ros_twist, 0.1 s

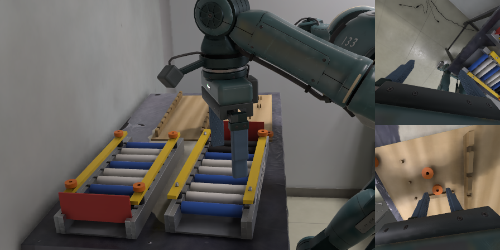R 436 -451 57, 0 0 -100, 100 5 0, 41. L 355 459 310, -1 0 -100, 35 -93 0, 110. Base. Camera 294 1087 590, 18 -92 -35, -98 -17 -6

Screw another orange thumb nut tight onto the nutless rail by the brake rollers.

right_twist: {linear: {x: -0.001, y: -0.005, z: -0.035}, angular: {x: 0.00, y: 0.00, z: 0.00}}
right_gripper: {position: 0.041}
left_twist: {linear: {x: 0.000, y: 0.000, z: 0.000}, angular: {x: 0.00, y: 0.00, z: 0.00}}
left_gripper: {position: 0.110}
cmd_vel: {linear: {x: 0.000, y: 0.000}, angular: {z: 0.00}}
